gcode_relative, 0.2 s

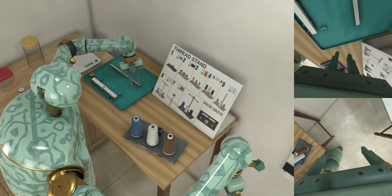R 530 -355 326, 0 0 -100, 0 -100 0, 110. L 452 401 110, 8 -36 -93, 99 -5 10, 26. Base. Camera 168 -726 1236, 20 65 -73, 96 -29 0

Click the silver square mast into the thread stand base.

T2 G91 G1 X-2.0 Y43.4 Z-7.8 A-3.7 B0.7 C5.9 S25.3
